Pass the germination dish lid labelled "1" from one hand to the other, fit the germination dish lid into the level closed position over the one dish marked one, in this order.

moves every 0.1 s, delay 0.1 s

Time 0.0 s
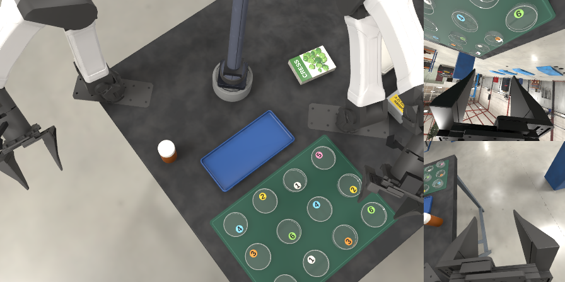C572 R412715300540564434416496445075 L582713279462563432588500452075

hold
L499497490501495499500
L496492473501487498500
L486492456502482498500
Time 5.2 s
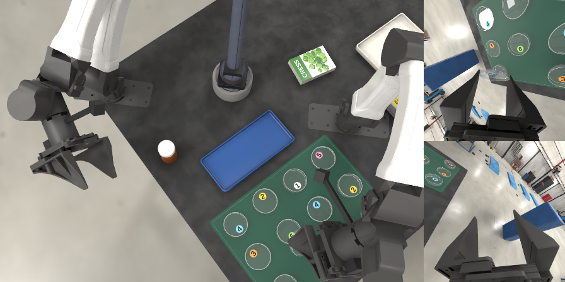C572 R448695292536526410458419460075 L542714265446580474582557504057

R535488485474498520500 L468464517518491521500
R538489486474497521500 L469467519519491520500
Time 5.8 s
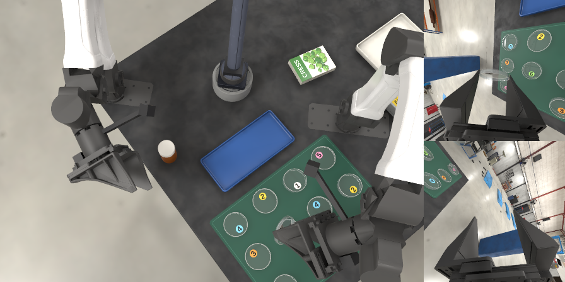C572 R469692288544509411484403483075 L532704270431570484565570529057

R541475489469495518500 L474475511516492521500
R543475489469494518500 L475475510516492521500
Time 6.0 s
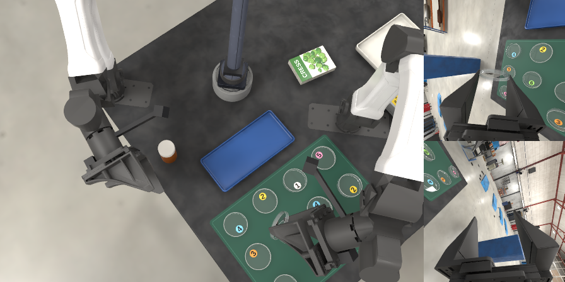C572 R475692287547504412493401492075 L529701272426566487558573537057

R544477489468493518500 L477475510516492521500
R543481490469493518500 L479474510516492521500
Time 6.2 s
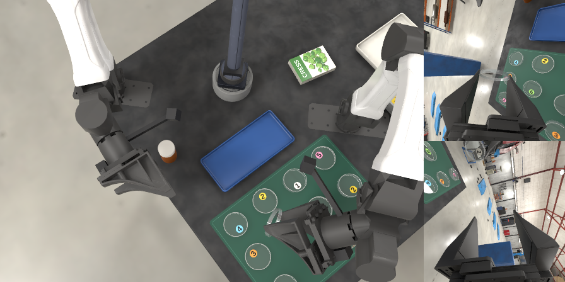C572 R482691286552499414501400502075 L526700274421561489550574545057

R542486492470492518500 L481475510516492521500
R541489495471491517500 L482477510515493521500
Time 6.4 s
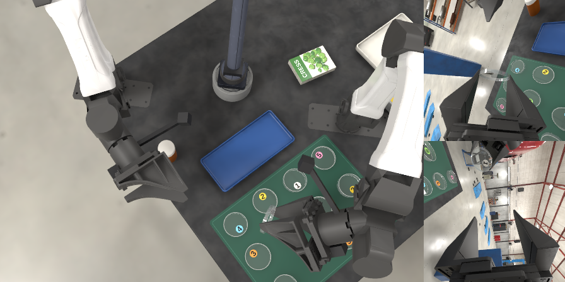C572 R489691284556495418510401513075 L524698275417555490542574553057

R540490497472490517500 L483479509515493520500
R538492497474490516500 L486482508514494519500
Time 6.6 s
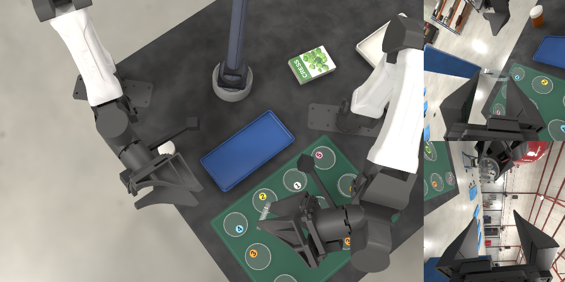C572 R495691283561491421517404524075 L522696277413549491534572560057

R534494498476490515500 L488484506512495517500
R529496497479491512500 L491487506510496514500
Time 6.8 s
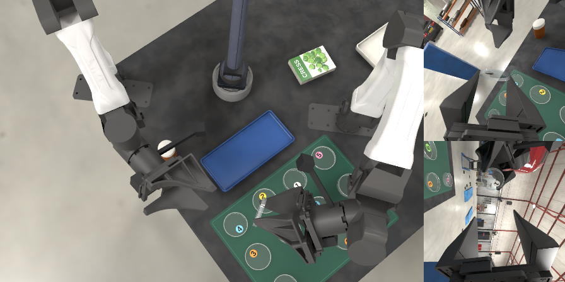C572 R501691283565489425523409534075 L520695278410543491527570567057

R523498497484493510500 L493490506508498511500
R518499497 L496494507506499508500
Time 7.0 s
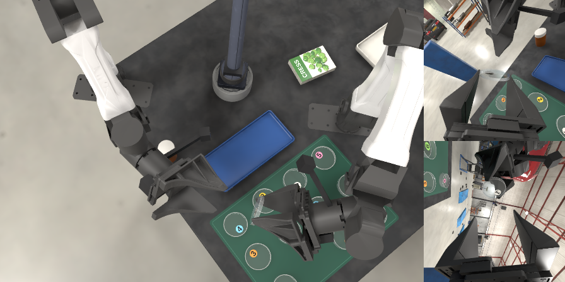C572 R505691282569487429527414542075 L519695279408538491521567572057

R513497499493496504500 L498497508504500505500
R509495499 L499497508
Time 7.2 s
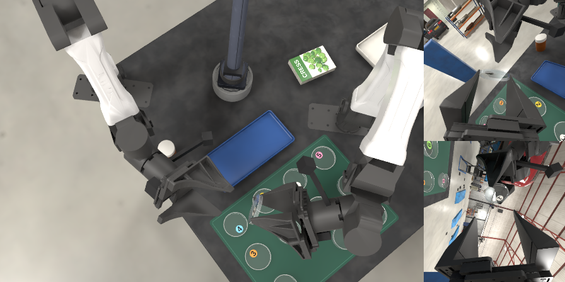C572 R507692282572487431530417547075 L518694279407536491518564574057

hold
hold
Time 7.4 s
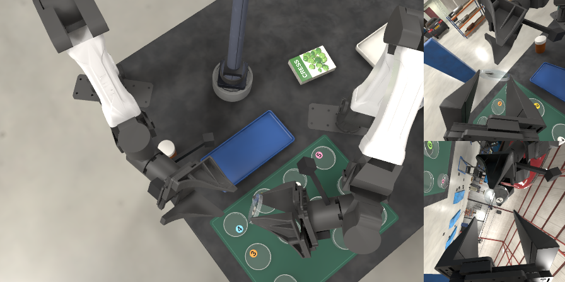C572 R508692282572487432531418549075 L518695280407535491516563576057

hold
R510498494499503500500
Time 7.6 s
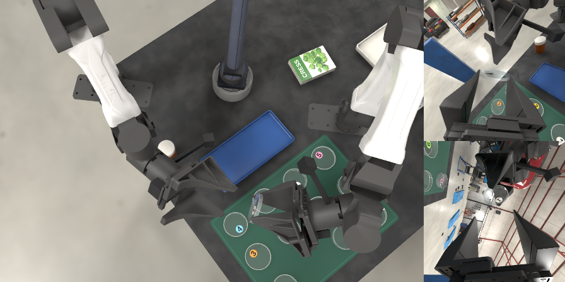C572 R508692282573486433531419549075 L518695280407535491516563576057

R515498488500507501500
R521495487499509500500
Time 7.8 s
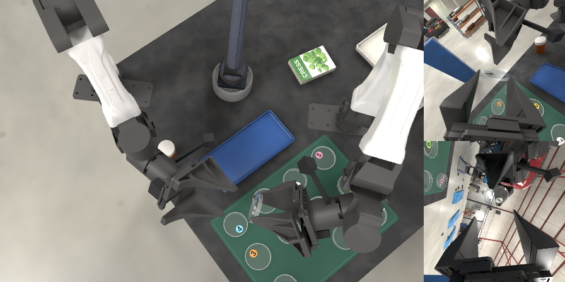C572 R509692282573486433531419549075 L518695280407535491516563576057

R523493487497509499500
R521496488
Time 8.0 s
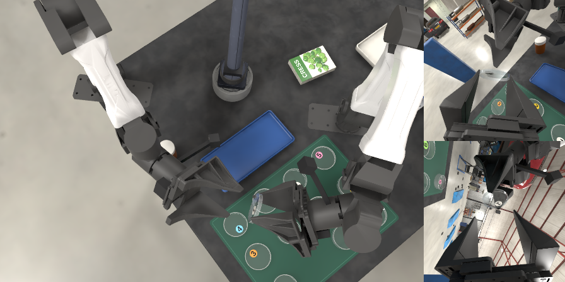C572 R512691281571486431531419549075 L518695280407535491516563576057

R518500489498506499500
R516500490
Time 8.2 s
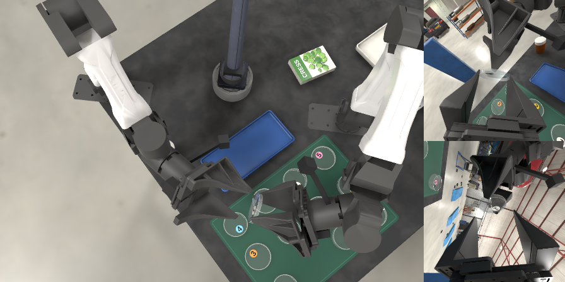C572 R516691280569485430532419549075 L518695280407535491516563576057

R514497492
R511495494497502498500
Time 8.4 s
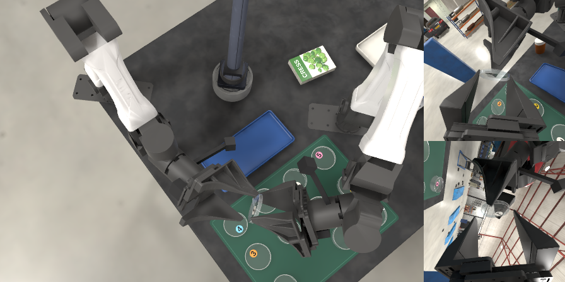C572 R518692279568486428534419548075 L518695280407535491516563576057

R509494496497500498500
hold
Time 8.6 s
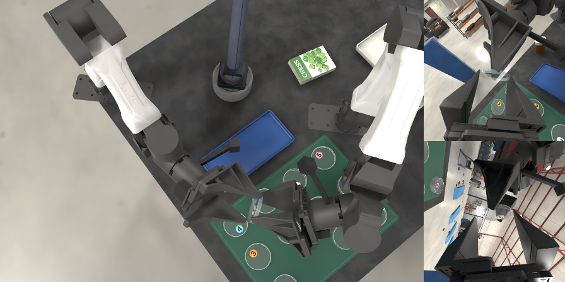C572 R520693279568486428534419547075 L518695280407535491516563576057

R505494497
hold
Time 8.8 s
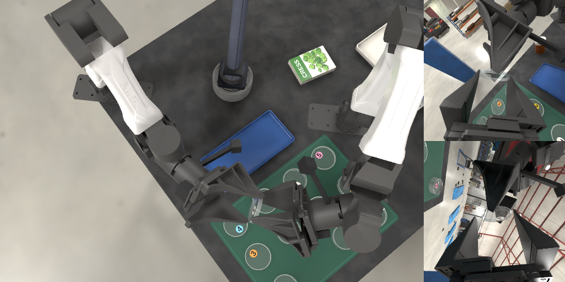C572 R520693278568485428533419548075 L518695280407535491516563576057

hold
R504495498498500499480
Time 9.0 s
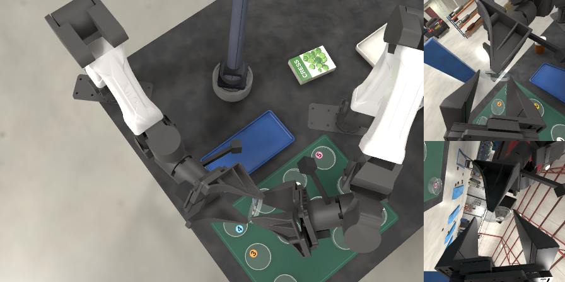C572 R520693278568485428533419548075 L518695280407535491516563576057

hold
hold
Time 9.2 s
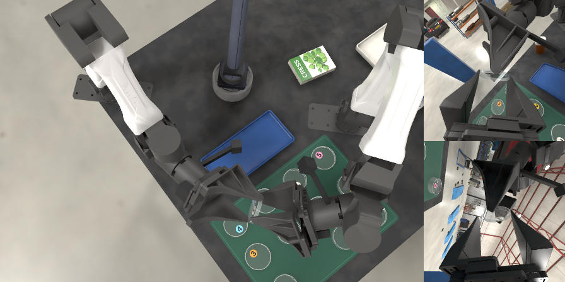C572 R521692279568484429533419549057 L518695280407535491516563576057

L499496506
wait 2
L499496506499502502518
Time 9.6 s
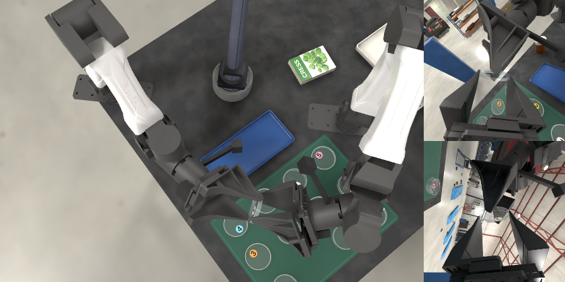C572 R521692279568484428533419549057 L518695280407535491516563576057

hold
hold
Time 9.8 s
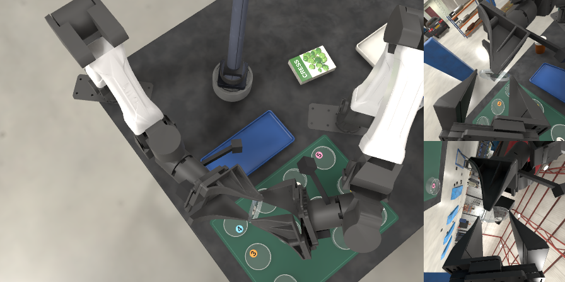C572 R521692279568484428533419549057 L518695280407535491516563576075

hold
L505500504500503501500
L517506502500504499500
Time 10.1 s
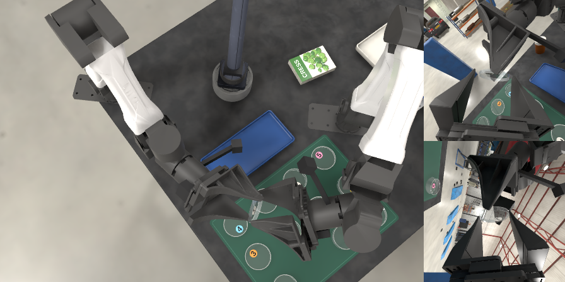C572 R521692279568484428533419549057 L518695280407535491516563576075

R499503501500499504500 L529512500499505495500
R492512507502496511500 L537516499497506490500
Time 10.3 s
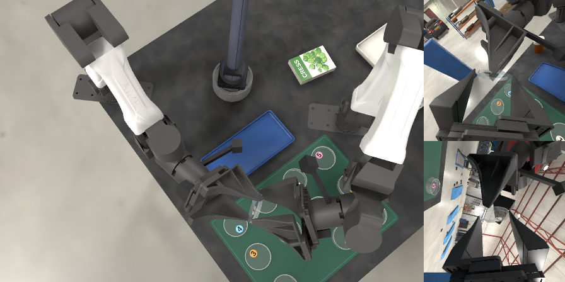C572 R521692279568484428533419549057 L520696280407535491517563576075

R489517512502493519500 L538516499493508485500
R491516515502490525500 L536514504489510481500
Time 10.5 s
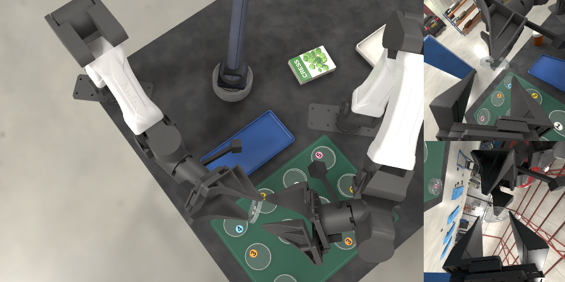C572 R520693279569487429535420549057 L526698277409539490520564575075

R496516517501488528500 L534513504486511477500
R505519520501486531500 L535513501484510475500
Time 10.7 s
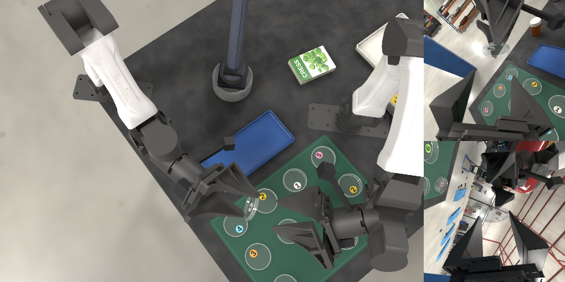C572 R518693280572493431540424550057 L530698276411545491527566570075

R511521521501486532500 L536512496483509474500
R512520522500486533500 L539512491483509473500
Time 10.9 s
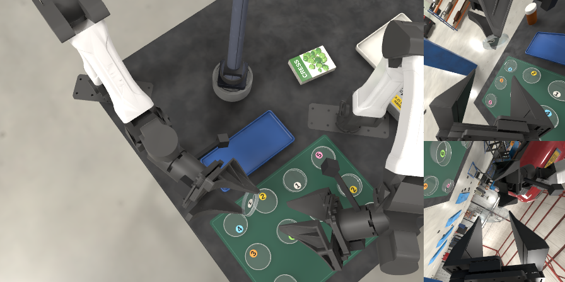C572 R519695282576503435547429553057 L534698275416553490536569563075

R513522523500486533500 L540511488483509473500
R513528520500487534500 L541510486482509473500
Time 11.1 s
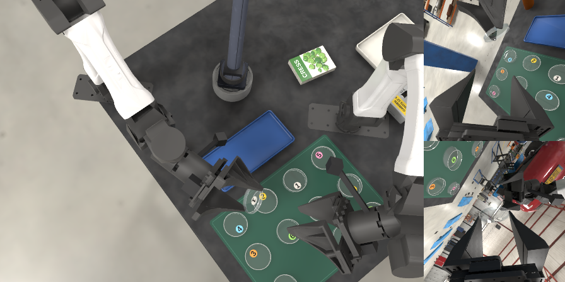C572 R522696284579513440553436556057 L539699273422561487545570555075

R513532517501489534500 L542509485482509473500
R514534516501489535500 L543508485482508473500
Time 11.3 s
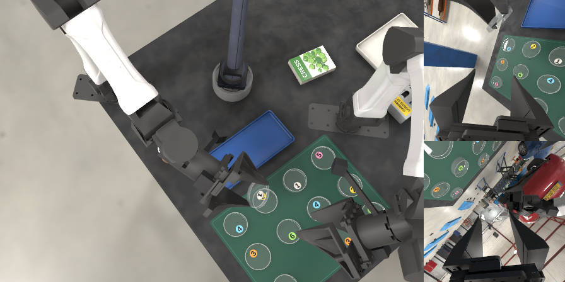C572 R524698287580523445557444560057 L544699271428567483554570547075

R515538515501490536500 L544506484482508473500
R515539516501489537500 L544504482482508472500
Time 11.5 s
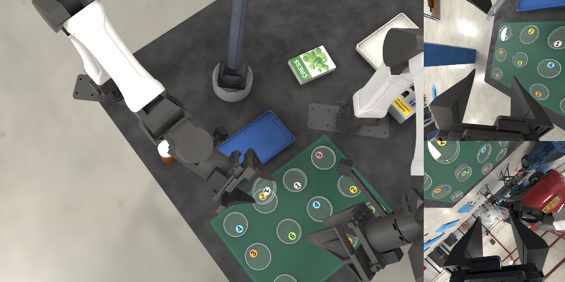C572 R528700289580532449560452563057 L549699268435573479563567539075

R514538517500489536500 L544499482481508473500
R513536518500489536500 L542493482480508473500
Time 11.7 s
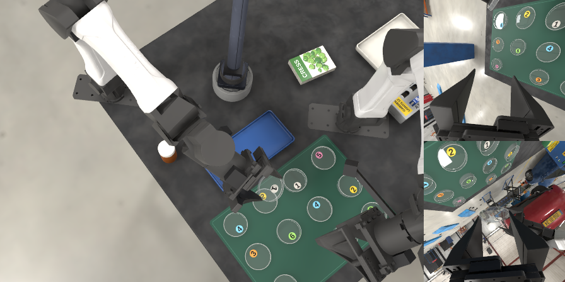C572 R532703291577544453563461567057 L554699266443578473571563531075

R512535518499489535500 L542489481480507474500
R511535517499488535500 L541486480479507475500
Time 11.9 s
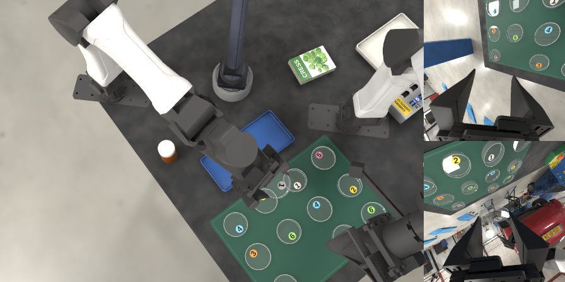C572 R536706293573554457564470571057 L559698263451581468579557523075

R510535516499488535500 L541482478478507475500
R509534514499488535500 L542480477477507475500
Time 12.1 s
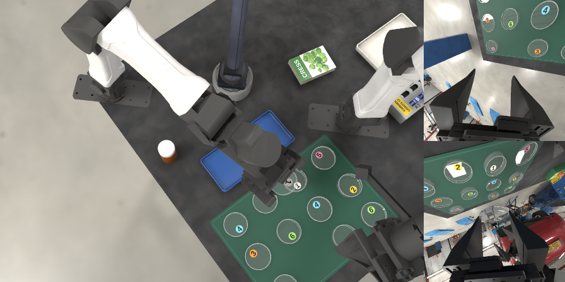C572 R540709296567563461563480575057 L564697260458583462585550516075

R508534513499488535500 L543478476476507474500
R508534513499487535500 L544475474475506473500
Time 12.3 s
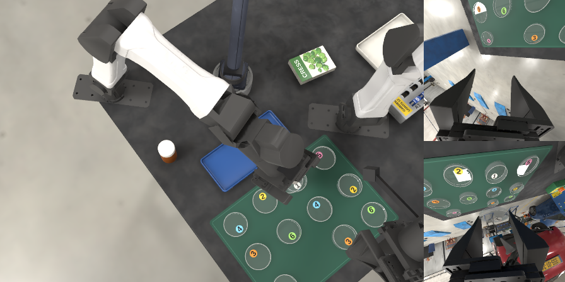C572 R544713297560571464561489579057 L569695258465583457590543509075

R508533512499488532500 L543474474476506474500
R507530509499489527500 L538474476478505477500
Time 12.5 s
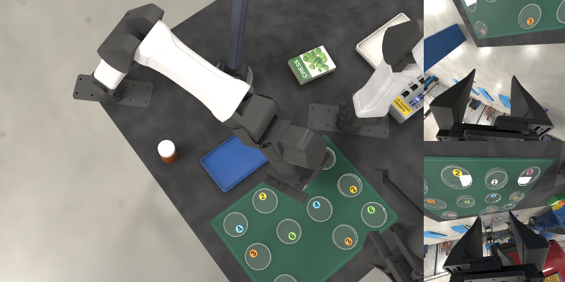C572 R548716298553578466557497582057 L574694255472582450594534503075

R506526506498492520500 L530476480481504482500
R507523502498494512500 L521479486
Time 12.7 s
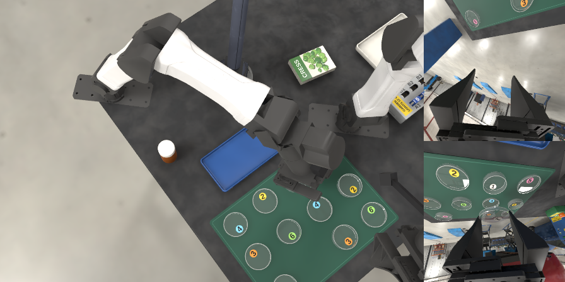C572 R551719299546583468552503585057 L578691252479580444597525498075

R507522499 L513482491490501492500
R506524499499498504500
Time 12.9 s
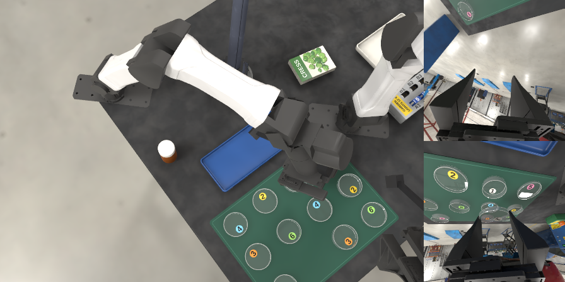C572 R552722300543585469550507586057 L581690251482578440598519496075

R505523499
R504518499
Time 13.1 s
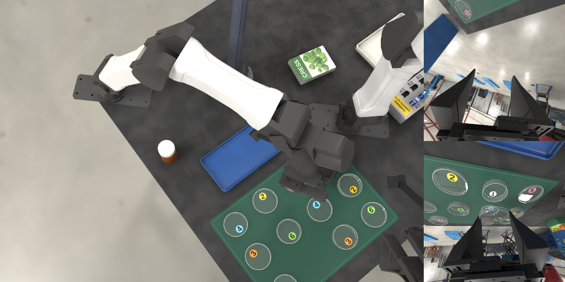C572 R552725300541586469549507587057 L581690251483578440598518495075

hold
hold
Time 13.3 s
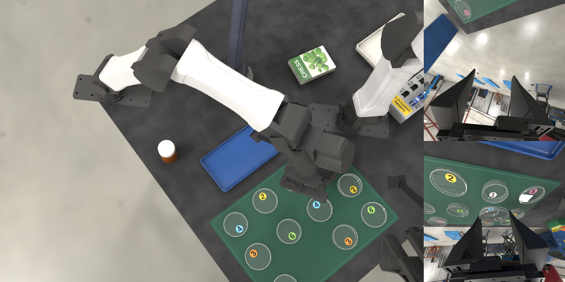C572 R553725299542585469549507587057 L581690251483578440598518495075

hold
R506518503501494500500
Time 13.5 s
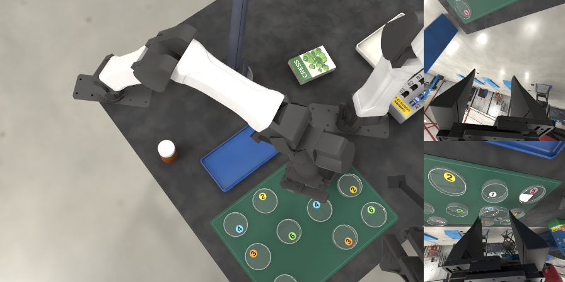C572 R553725299542585469549507587057 L582690251483578440598518495075

R510523505502490499500
R510527507503489499500
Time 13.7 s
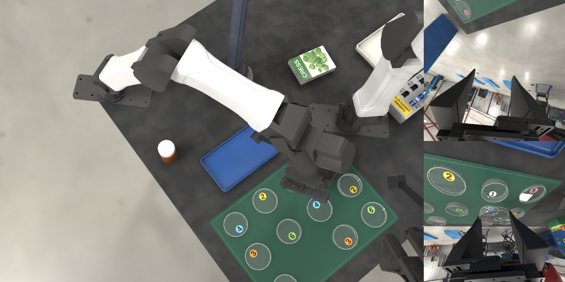C572 R553726299543585469549507587057 L582690251483578440598518495075

R507529507
R502527506503494502500
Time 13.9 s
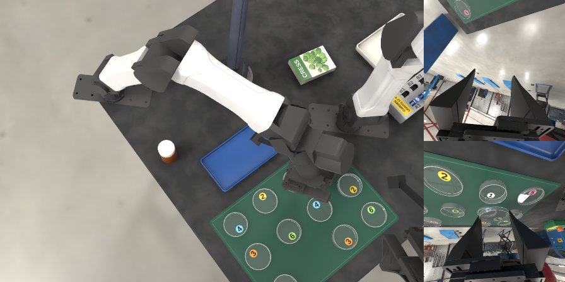C572 R555728300545585472545506589057 L582690251483578440598518495075

R498524506503496504500
R497520505
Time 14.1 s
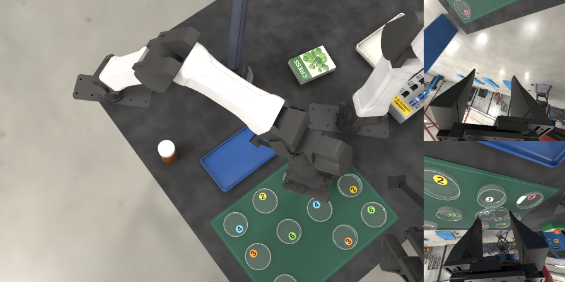C572 R555730301545585474542505590057 L582690251483578440598518495075

R497517504
R497516504502499503500
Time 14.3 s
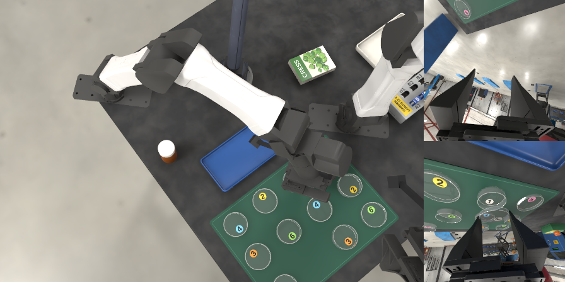C572 R555731301545585474542505591057 L582690251483578440598518495075

hold
hold
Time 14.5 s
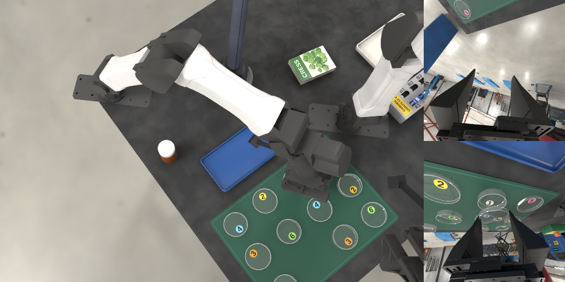C572 R554732301545586474542505591057 L582690251483578440598518495075

R493515504502499504496
R488517506503498506509
R486519507503499507500
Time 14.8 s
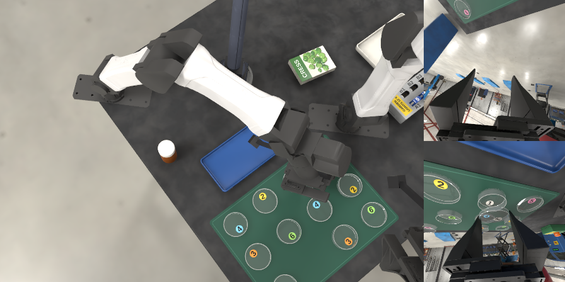C572 R554732301545586474542505591057 L582690251483578440598518495075

R485520507503499507500
R486519507503499507500
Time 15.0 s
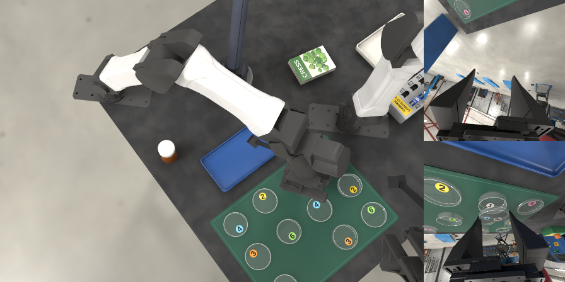C572 R553733301543587475542505591057 L582690251483578440598518495075

R487518507503499506500
R488516506503499506500
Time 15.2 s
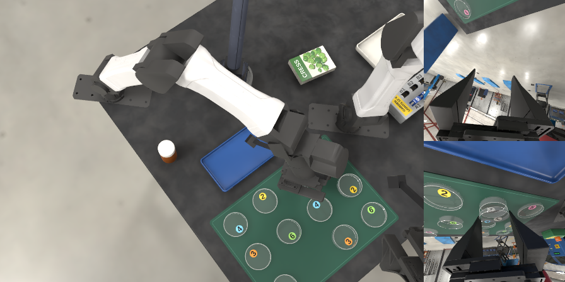C572 R552735302541588476541505591057 L582690251483578440598518495075

R489516506
R490520505503499506500
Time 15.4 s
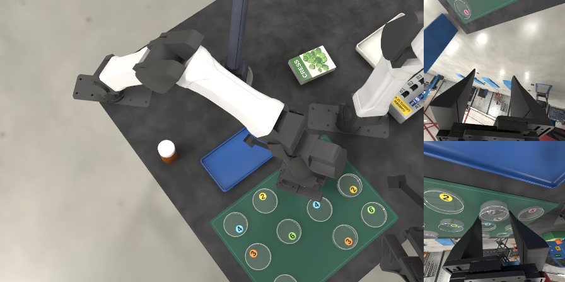C572 R551736303540589477541505591057 L582690251483578440598518495075

R491525505503499507500
R492527505504499507500
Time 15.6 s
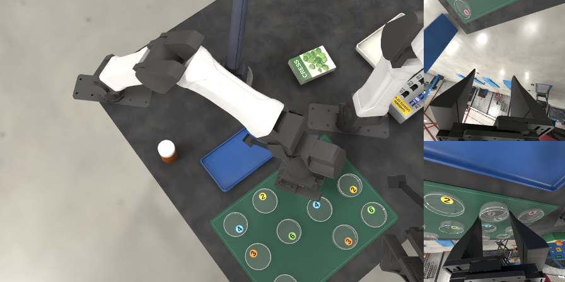C572 R550737303539589477541505591058 L582690251483578440598518495075

R492530505504499508500
R492528505
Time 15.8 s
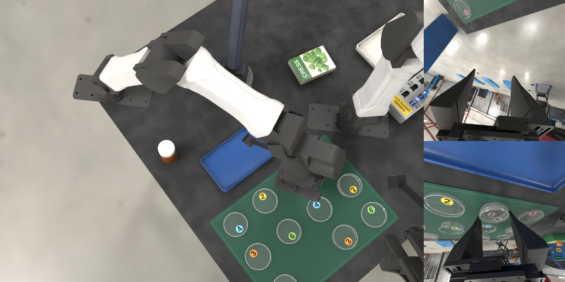C572 R550737303539589477541505591058 L582690251483578440598518495075

R492528505
hold
hold
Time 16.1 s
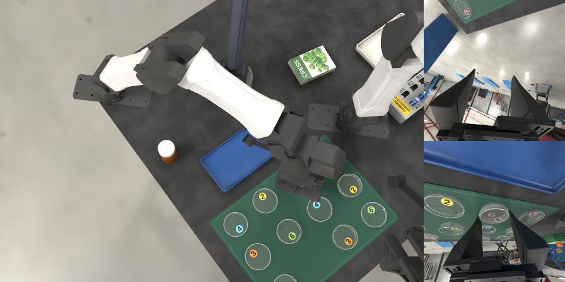C572 R550737303539589478541505591057 L582690251483578440598518495075

R492528504503499507517
hold
R492526504
